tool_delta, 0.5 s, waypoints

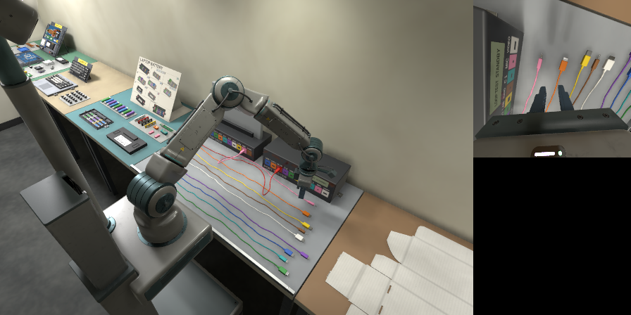R 258 805 707, 0 100 0, -34 -1 -94, 24. Base. Camera 890, 0 66 75, 100 1 0

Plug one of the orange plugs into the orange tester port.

R533531527500500539500 B500500500
